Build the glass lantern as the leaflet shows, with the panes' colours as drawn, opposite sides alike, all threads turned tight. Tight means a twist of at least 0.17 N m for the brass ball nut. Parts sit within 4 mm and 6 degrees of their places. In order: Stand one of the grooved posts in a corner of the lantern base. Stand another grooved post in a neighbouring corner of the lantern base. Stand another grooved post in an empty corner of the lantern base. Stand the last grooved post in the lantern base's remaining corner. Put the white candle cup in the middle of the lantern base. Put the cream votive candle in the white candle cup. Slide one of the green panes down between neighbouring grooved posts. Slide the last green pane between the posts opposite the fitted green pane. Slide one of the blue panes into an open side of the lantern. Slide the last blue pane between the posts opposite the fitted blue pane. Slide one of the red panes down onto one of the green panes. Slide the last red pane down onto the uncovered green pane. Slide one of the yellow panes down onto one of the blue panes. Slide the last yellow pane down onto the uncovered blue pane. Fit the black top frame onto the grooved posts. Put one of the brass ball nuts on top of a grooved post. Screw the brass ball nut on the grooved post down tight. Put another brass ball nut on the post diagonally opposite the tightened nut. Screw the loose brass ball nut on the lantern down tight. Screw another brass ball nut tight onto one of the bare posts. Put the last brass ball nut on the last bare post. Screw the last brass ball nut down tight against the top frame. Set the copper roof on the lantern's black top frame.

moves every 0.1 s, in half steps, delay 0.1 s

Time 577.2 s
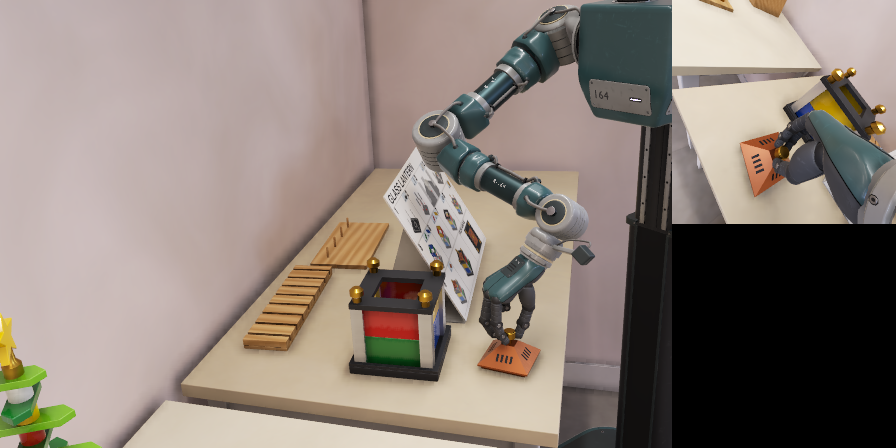C521 R560664528500600499403500477014t515531624i524560626m506561625r490540561l479540555e542594603

R502490501
R502474501t502514496r500501497l500501498
R502450501500498500500
R502428501500496500500e479464501
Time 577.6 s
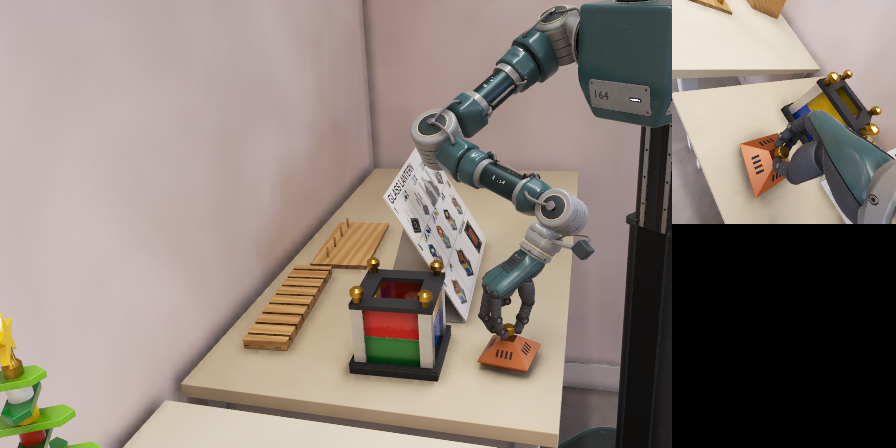C521 R560658528500600499403500476014t515531624i524560626m506561625r490541557l478540552e541592603

R496410503500496500500t502516496i498491497m500493497r500501499l500501499e474452502
R489398503502492501500t502518494i498490496m500492496e471446508
R482398504502490501500t502519494i498489496m499491496r500502499l500501499e470446514
R477406506500492500500e472446519
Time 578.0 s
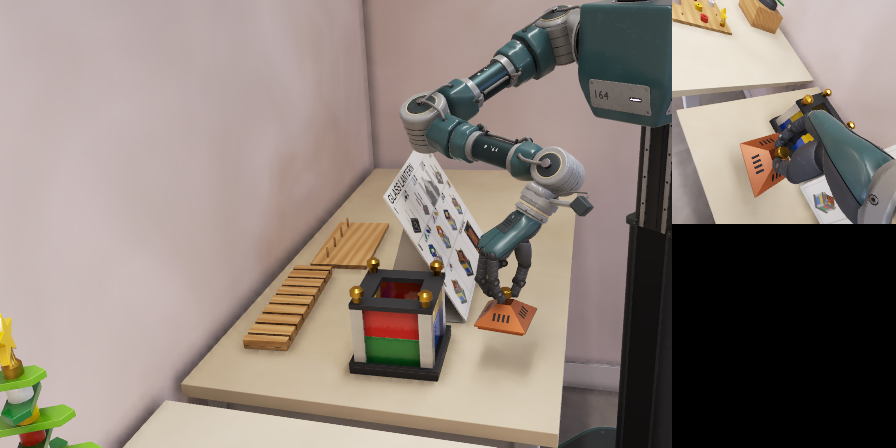C521 R558641529500600500404500472014t515531624i524559626m507561625r490541557l478541551e537584604

R466414509500492500500e474450529
R457422514502492501500e474450536
R450434514502492501500e476454542
R445446514500492500500e479462550
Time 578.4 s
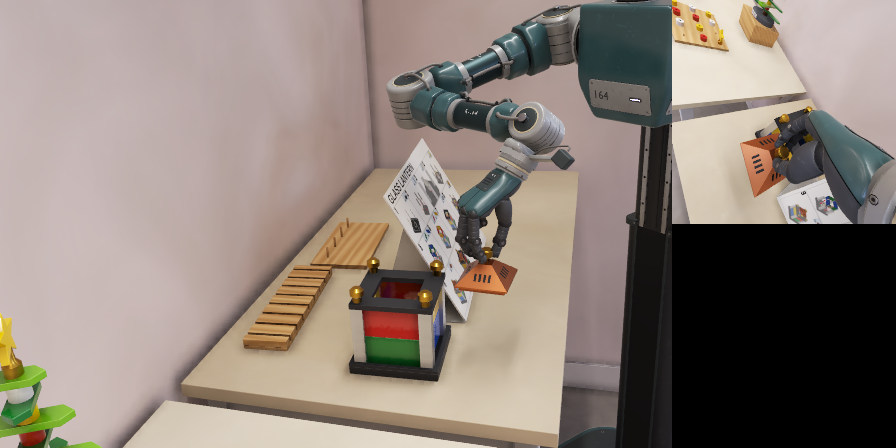C521 R548622532500600500406500466014t515531624i524559626m505560625r490543556l478542551e530571612

R434458518500492500500e482468556
R422468520500492500500e485468560
R411476523500492500500
R404482524500490500500
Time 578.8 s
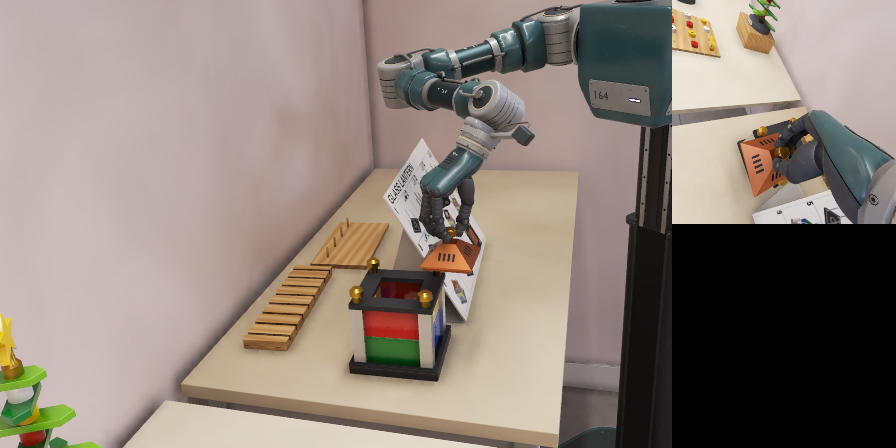C521 R531615536500600500408500460014t515531624i524559626m505560625r490543556l478542551e526565625

R409494522499492502500
R427508518499496502500
R453526512500498500500
R477542506
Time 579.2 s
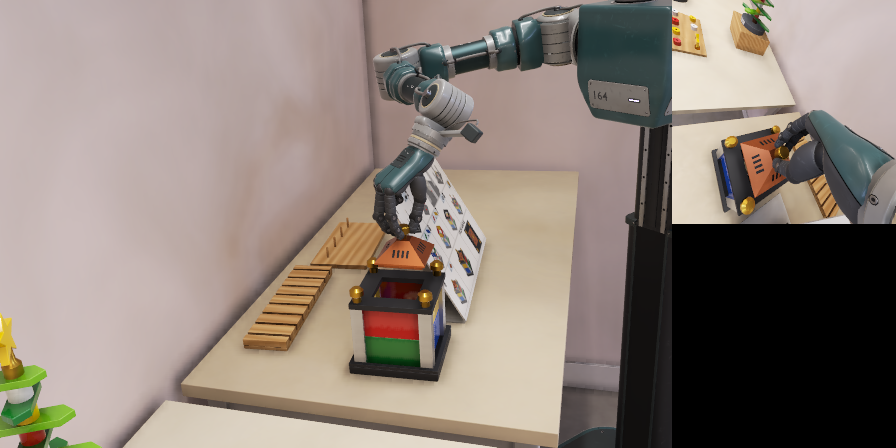C521 R514617540500600500410500457014t515531624i524559626m505560625r490543556l478542551e526564634

R494548503e503518506
R502542501
R503528499
hold
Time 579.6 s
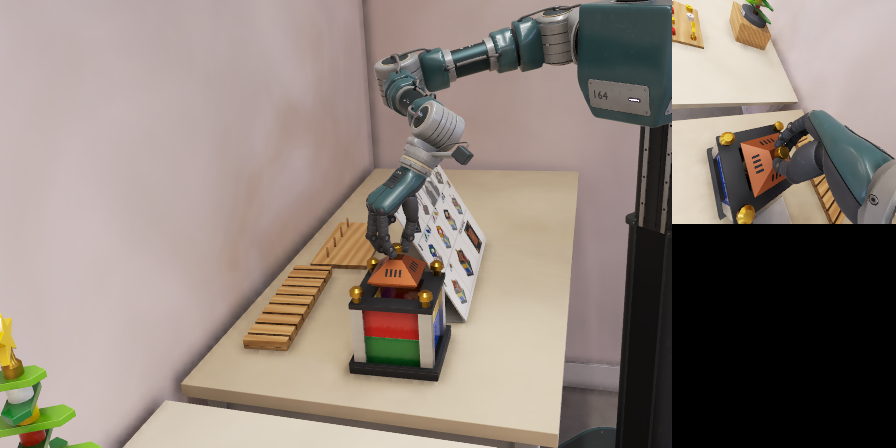C521 R513626541500600500410500456014t515531624i524559626m505560625r490543556l478542551e527568634

R503500499499500502500
hold
R504498500
hold
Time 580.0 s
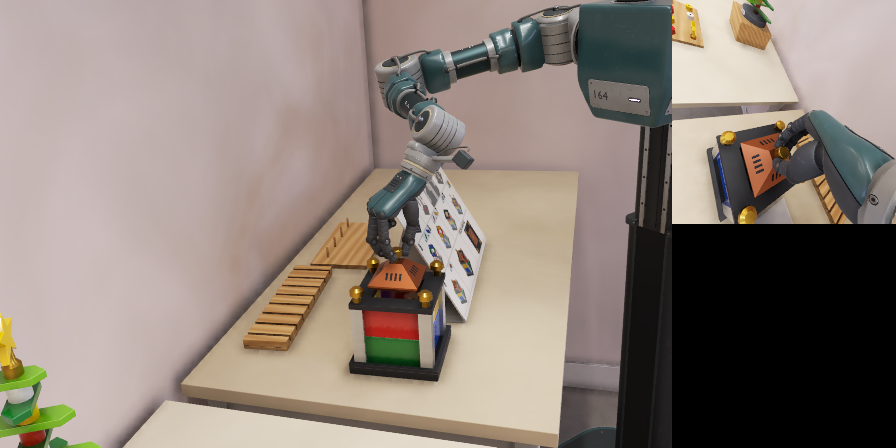C521 R513626541500600500410500456014t515531624i524559626m505560625r490543556l478542551e527568635

hold
hold
R498504499504498488500
R494510499504496479500
R495510497502498483500
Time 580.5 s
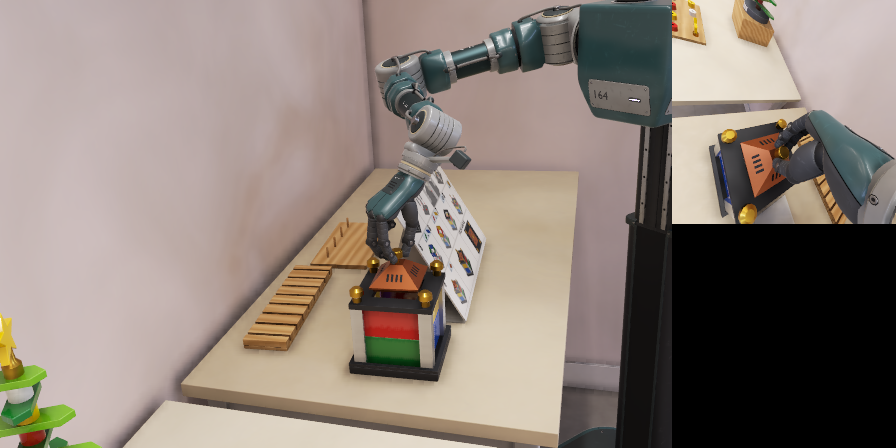C521 R513627541507600502411507455014t515531624i524559626m505560625r490543556l478542551e527568634

R501508498501500494500
R504504497
R503502499
R496500498
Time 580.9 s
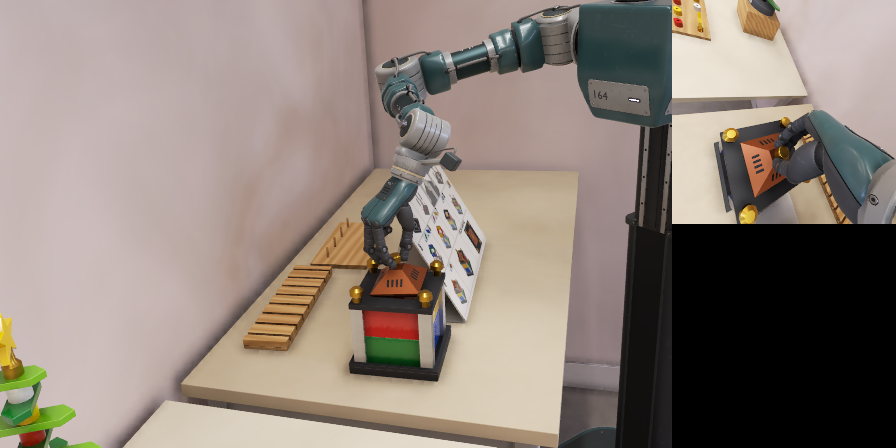C521 R512629540510599502411510455014t515531624i524559626m505560625r490543556l478542551e527569634

R493500496
R497500496498500504500
R504502500497500505500
R508504502496500507500
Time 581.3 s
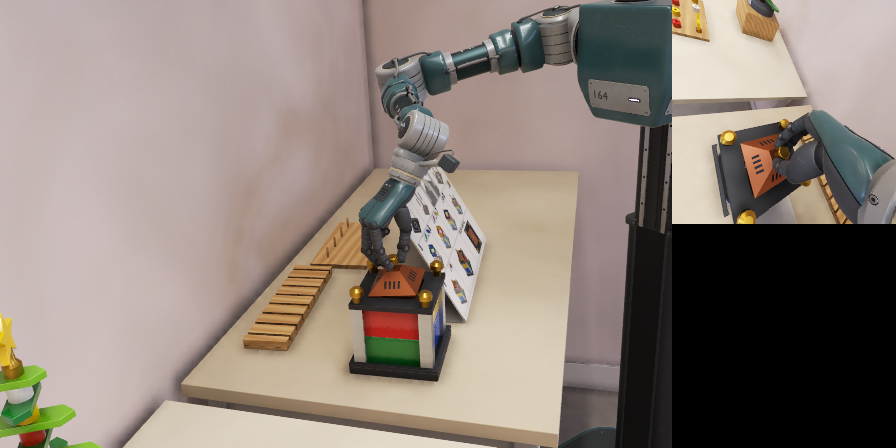C521 R511629540508600501411508455013t515531624i524559626m505560625r490543556l478542551e527570634

R510504503494500511500
R510504503494500511500
R510502503496500507500
R508502502498500504500
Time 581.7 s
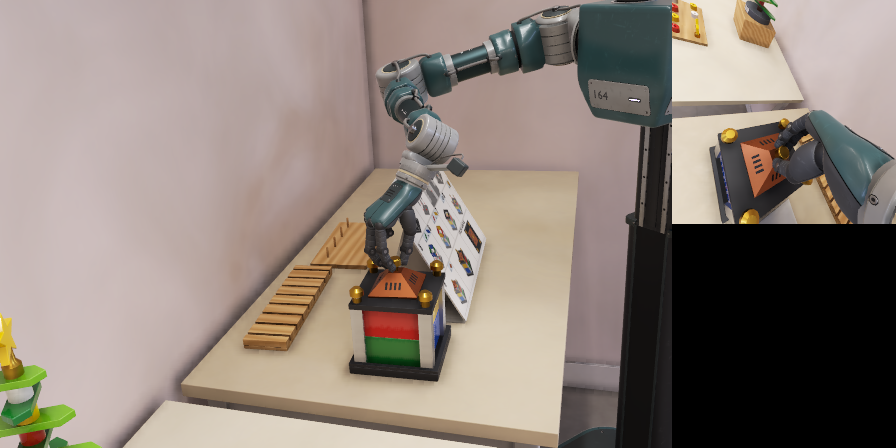C521 R512631541502600498411501455013t515531624i524559626m505560625r490543556l478542551e527571636

R506502501499500502500
R504502500499500502500
hold
hold
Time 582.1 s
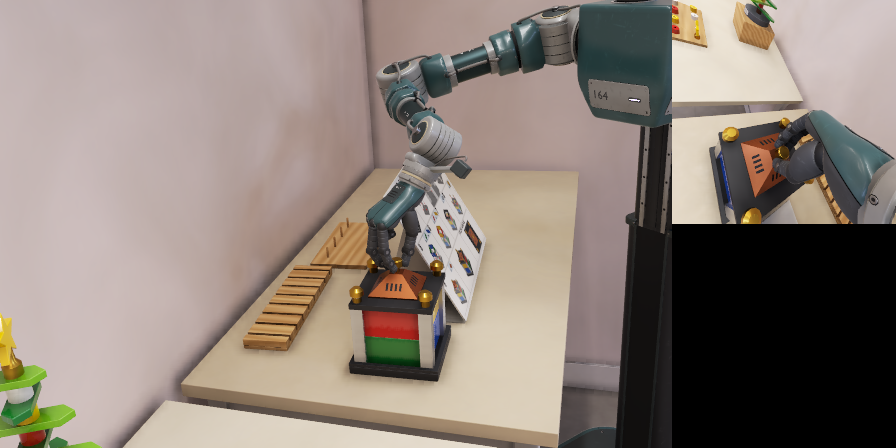C521 R513631541501600497411499455013t515531624i524559626m505560625r490543556l478542551e528572636

hold
R503502499
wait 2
Rt501515495i499492497m500494497
Rt500505499i500497499m500498499
Rt500499500i500501500m500501500
Rt500499500i499502500m500501500
Rt500498500i499502500m500502500
Rt500498500i500502500m500502500
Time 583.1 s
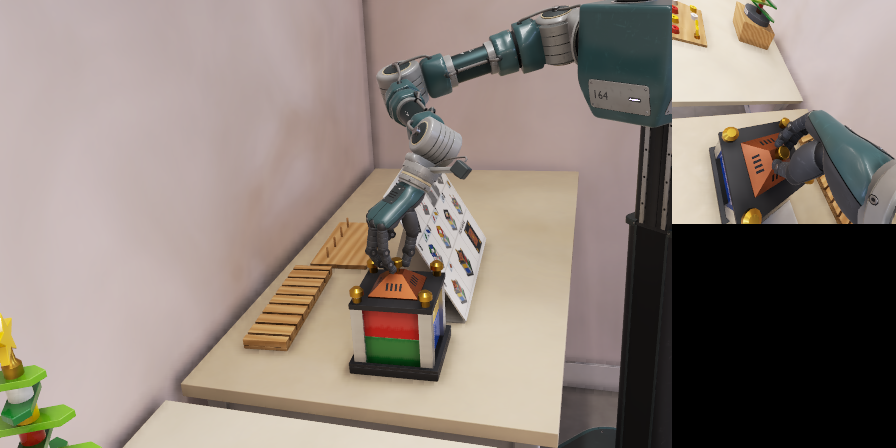C521 R513631541501600497411500455017t515529624i524561626m505562625r490543556l478542551e528572636

Rt500495500i500507500m500506500r500499501l500499501
Rt500492500i500511500m500509501r500497503
Rt500494500r500498506l501498505
Ri500504500m501504500l501499504
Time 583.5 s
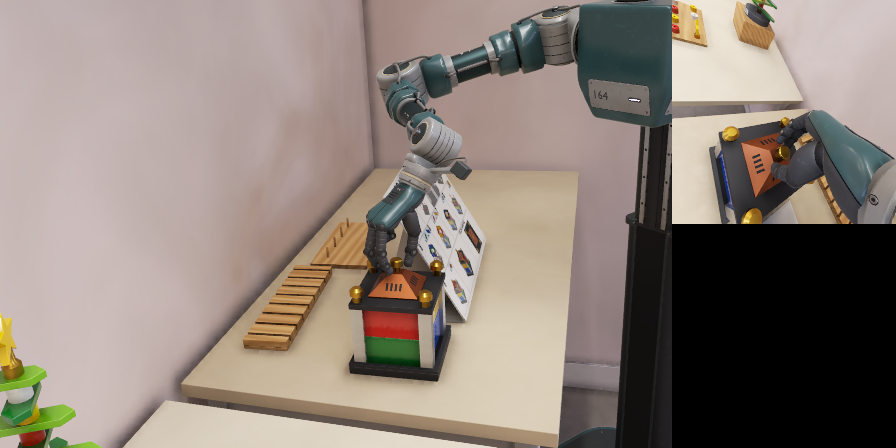C521 R513632541501600497411500455032t515523625i524570626m505570625r490540558l478541552e528572636

Rr500500503l501498503
Rr500500502l500499504
Rr500500502
Rr500500502
